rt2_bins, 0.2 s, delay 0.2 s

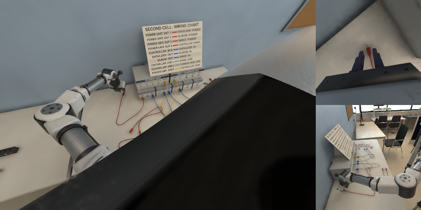R 900 -191 46, 27 -24 -93, -67 -74 0, 26. Base. Head -37 51. Camera 231 -46 634, 50 -38 -78, -60 -80 0

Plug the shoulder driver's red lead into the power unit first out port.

0 128 128 120 128 128 128 195 128 128 128 128 128
